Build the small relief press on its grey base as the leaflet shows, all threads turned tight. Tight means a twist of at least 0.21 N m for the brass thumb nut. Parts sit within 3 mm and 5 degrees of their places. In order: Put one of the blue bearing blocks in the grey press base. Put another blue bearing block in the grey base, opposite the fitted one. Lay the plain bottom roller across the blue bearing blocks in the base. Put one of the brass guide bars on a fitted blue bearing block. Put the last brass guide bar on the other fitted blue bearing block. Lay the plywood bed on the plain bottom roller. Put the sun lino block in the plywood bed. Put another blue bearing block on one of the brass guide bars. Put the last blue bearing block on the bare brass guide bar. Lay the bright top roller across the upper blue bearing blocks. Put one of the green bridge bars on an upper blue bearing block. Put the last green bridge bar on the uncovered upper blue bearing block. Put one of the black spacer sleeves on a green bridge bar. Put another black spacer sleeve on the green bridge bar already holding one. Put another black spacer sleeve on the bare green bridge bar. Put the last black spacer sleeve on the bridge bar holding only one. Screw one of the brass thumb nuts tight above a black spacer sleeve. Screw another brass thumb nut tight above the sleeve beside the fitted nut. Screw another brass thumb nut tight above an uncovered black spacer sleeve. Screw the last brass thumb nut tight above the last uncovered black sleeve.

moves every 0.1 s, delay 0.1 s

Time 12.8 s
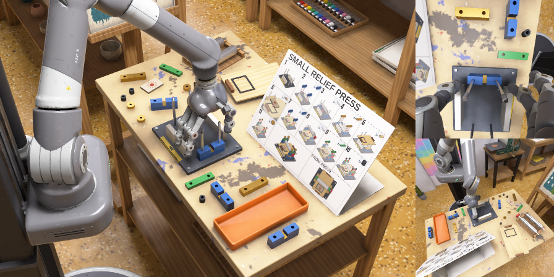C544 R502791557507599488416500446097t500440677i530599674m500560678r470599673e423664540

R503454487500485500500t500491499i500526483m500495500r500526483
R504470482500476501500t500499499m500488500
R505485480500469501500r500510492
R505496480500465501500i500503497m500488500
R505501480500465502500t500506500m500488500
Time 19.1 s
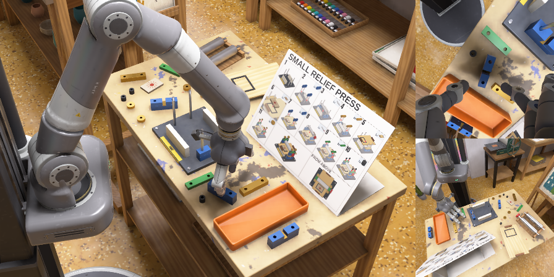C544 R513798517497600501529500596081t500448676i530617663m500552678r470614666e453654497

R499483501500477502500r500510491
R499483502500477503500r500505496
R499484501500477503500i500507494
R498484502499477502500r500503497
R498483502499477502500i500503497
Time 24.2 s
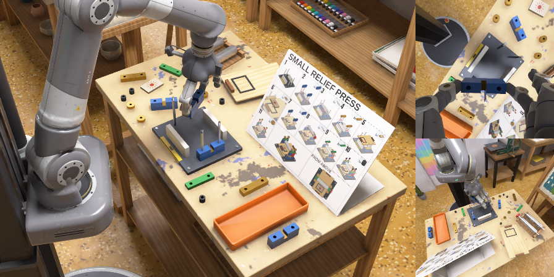C544 R490771570488599506547501588084t500443676i530594676m500550678r470595676e440651505

R481507546501533500500
R484510538501524500500e497506521
R489513527501512500500e499506518
R495511514501504500500
R499504504
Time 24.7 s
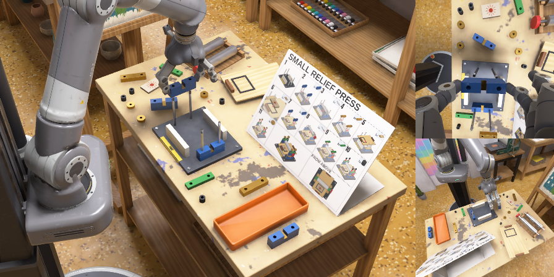C544 R480777593492599511585501553084t500443676i530594676m500550678r470595677e440655517

hold
R500499499
R501500500501500500500
R501501500501501499500
R501502499
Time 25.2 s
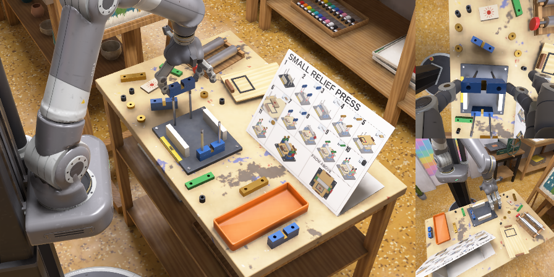C544 R480777594492599512585500553084t500443676i530594676m500550678r470595677e440655517

R500504499
R500505500
R500505500
R500505500
R500505500
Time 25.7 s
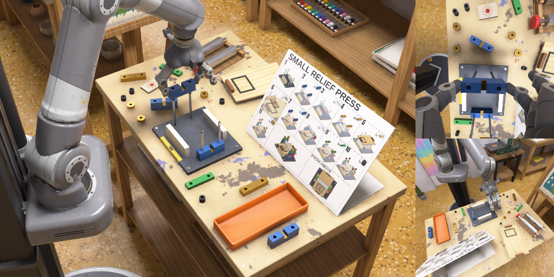C544 R481780593493599512585499552084t500443676i530594676m500550678r470595677e440655518

R500504500
R500504500
R500505499
R500505499
R500504500
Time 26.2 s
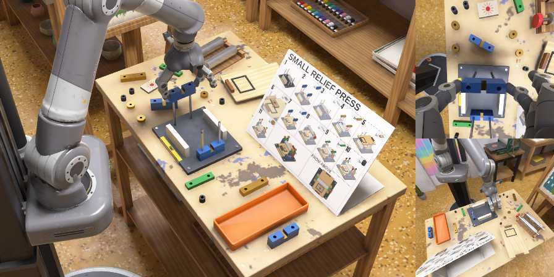C544 R481783593493599512585499552084t500443676i530594676m500550678r470595677e441656519

hold
hold
hold
R500507499
R500516500
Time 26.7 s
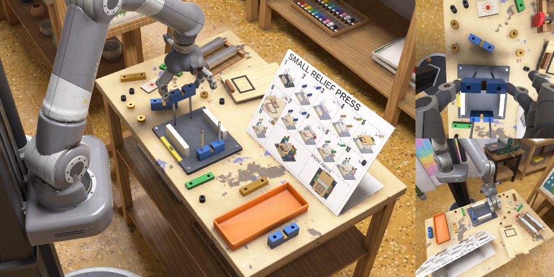C544 R481785593493599512585499552084t500443676i530594676m500550678r470595677e442657520

R500524500
R500528500
R500529500
R500528499
R500527499
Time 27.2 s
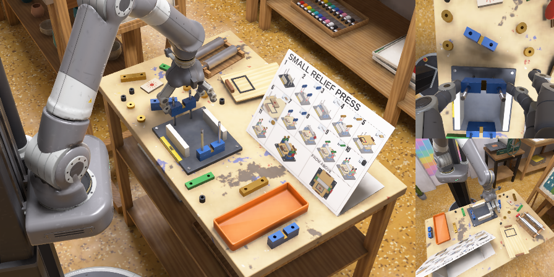C544 R481801593493599512585500552084t500443676i530594676m500550678r470595677e448662526

R500524500
R500518500
R500512500
R500506500
hold
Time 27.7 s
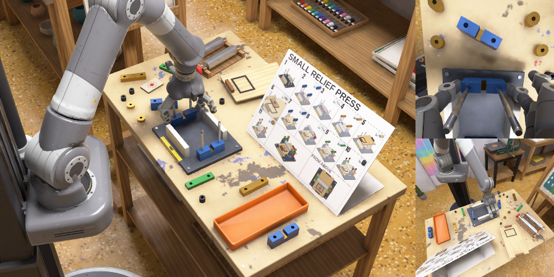C544 R481810594493599512585499552084t500443676i530594676m500550678r470595677e451666530

hold
Rt500513499m500481497
R500501500t500504500m500493500
Rt500499500m500501500
R500498500t500498500m500502500
R500488500t500497501m500503500
R500475501t500496501m500504500
R501461505m500503500
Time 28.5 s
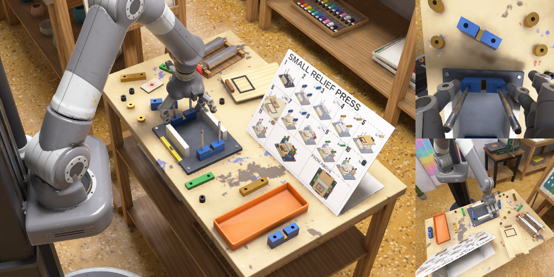C544 R481806594493599512585499552090t500440676i530594676m500553678r470595677e449664528

R503453511t500495500i500514493m500510500r500513493
R505451522t500495499i500520489m500510500r500520488
R507454530i500520488m500508500r500521487
R509461536t500498499i500516489r500516489
R509468538t500500499i500512491r500512491
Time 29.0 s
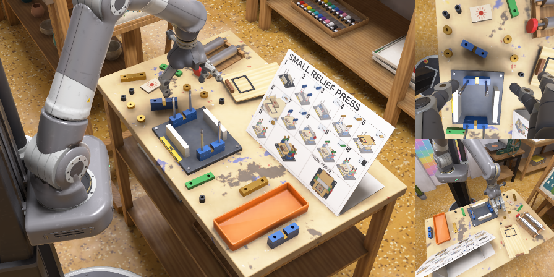C544 R483781605494599513585499552107t500434676i530614666m500564678r470614665e444660526

R508478532i500508493r500508494
R505487523t500500499i500504496
R503495512i500502498r500502498
Rt500499500
R500500499
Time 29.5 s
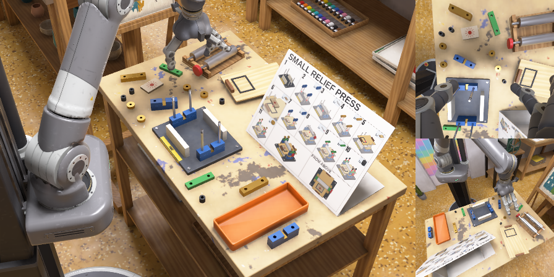C544 R486772618493599512585500552107t500434675i530624657m500564678r470623659e446664531

Rr500503497
hold
hold
hold
R501500499 B500500501
R501500499500501500500 B500500502
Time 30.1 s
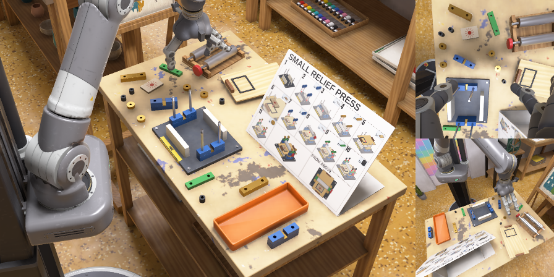C544 R486772617493599512585499552108t500433675i530624657m500564678r470622659e445664531

R501500499 B501500504
R501500498 B501500505
R502500498 B501500506
R504500497500501500500 B501500508
R504500496 B501500509
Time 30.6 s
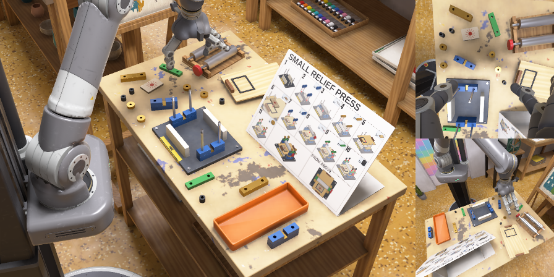C544 R485772618493599512585499553108t500433675i530624657m500564678r470622659e445664531

R505500495500501500500 B501500509
R507499494500502500500 B502500510
R508499494500502500500 B502500512
R508500494500502500500 B502500513
R508500493500502499500 B502500514
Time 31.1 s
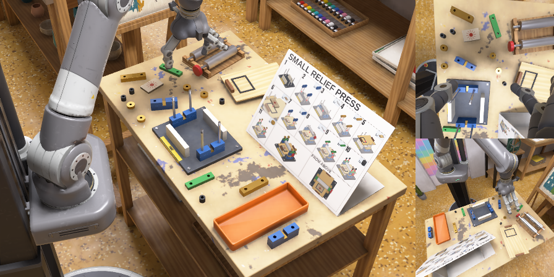C544 R484772619493599512584499554108t500433675i530624657m500564678r470622659e445663532

R510499491500503499500 B502500515
R511499490500503500500 B503500515
R512500490500503501500 B503500516
R513501490500503500500 B503500517
R513500490500503500500 B503500518
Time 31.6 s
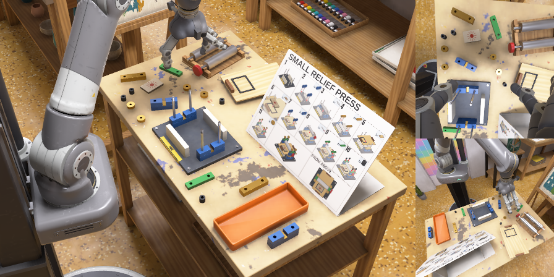C544 R483772619493599512584499554108t500433675i530624657m500564678r470622659e444662532

R513499489500503500500 B503500519
R514500488500504500500 B503500520
R515500488500504500500 B503500521
R516500488500504500500 B503500521
R516500487500504500500 B503500521
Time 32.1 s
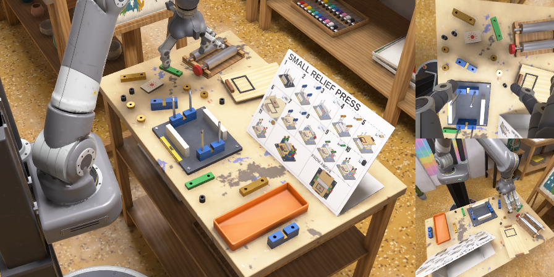C544 R482772620493599512584499555108t500433675i530624657m500564678r470622659e444661534

R517500486500504500500 B504500522
R518500486500504500500 B504500523
R518500486500504500500 B503500523
R518500486500505500500 B503500523
R518499485500505500500 B504500524
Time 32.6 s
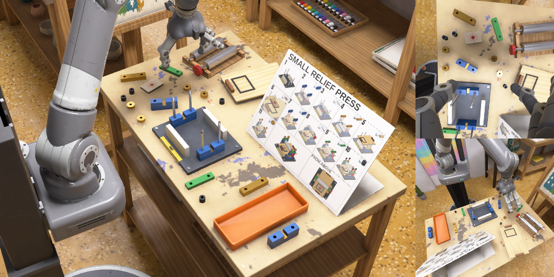C544 R481772620493599513583499555108t500433675i530624657m500564678r470622659e443660534

R519499485500505500500 B504500524
R519500485500504500500 B504500524
R520500485499504500500 B504500524
R520500485499505500500 B504500524
R520500485500505500500 B504500524
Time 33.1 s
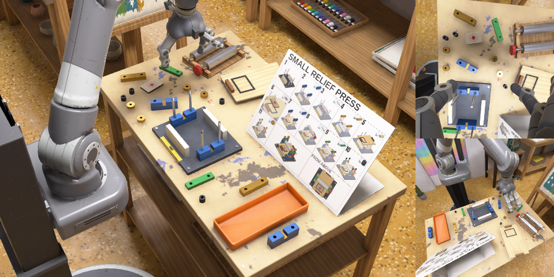C544 R481772620493599512583499555108t500433675i530624657m500564678r470622659e442659536

R520500485500505499500 B504500525
R520500485500505499500 B504500525
R520500485500505500500 B503500524
R520499484500505500500 B503500523
R520499484500505500500 B504500523
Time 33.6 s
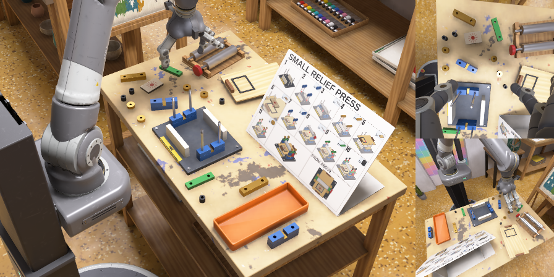C544 R481772620493599512584499555108t500433675i530624657m500564678r470622659e441657536

R519500485500504500500 B504500523
R519501486500504500500 B504500523
R519500486500505500500 B504500522
R519500486500505500500 B503500522
R518500486499504500500 B503500521
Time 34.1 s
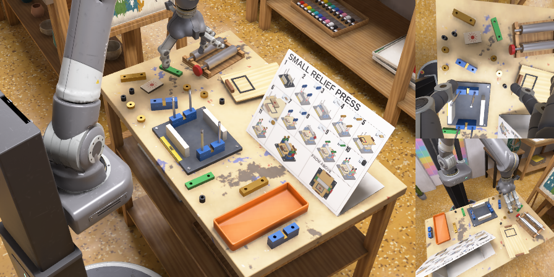C544 R482772620493599513584499555108t500433675i530624657m500564678r470622659e441656537

R517499486499504500500e500499497 B503500520
R518500487500505500500 B503500520
R517500487500504500500 B503500519
R517500487500504500500 B503500518
R516500488500504500500 B503500517
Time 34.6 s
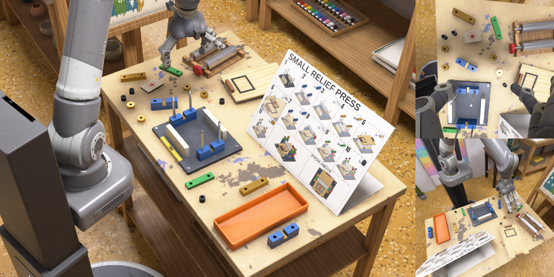C544 R483772619493599512584499555108t500433675i530624657m500564678r470622659e440656539

R514500489500503500500 B503500517
R514500489500503500500 B502500516
R514500490500504500500 B502500515
R513499490500503500500 B502500513
R513500491500503500500 B502500512
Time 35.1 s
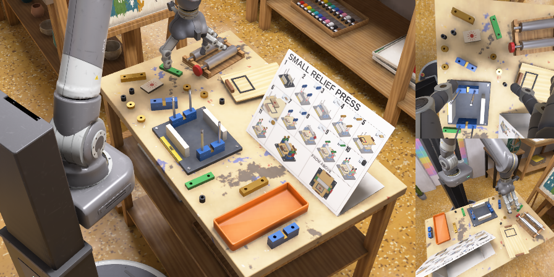C544 R483772619493599513584499554108t500433675i530624657m500564678r470622659e439655539

R512500492500503499500 B502500512
R510500492500502499500 B502500511
R509500493500502500500 B502500509
R510500493500502500500 B501500508
R509500494499502500500 B501500507
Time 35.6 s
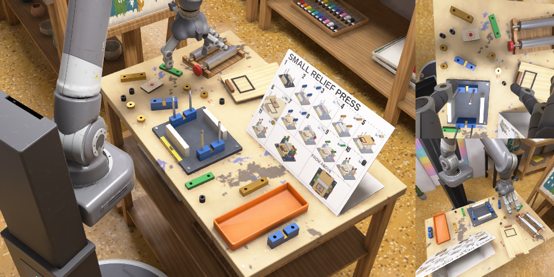C544 R485772618494599513585499553108t500433675i530624657m500564678r470622659e439655540

R506500495500502500500 B501500506
R506500496500502500500 B501500505
R505500496 B501500504
R504500497
R504500498500501500500 B500500501
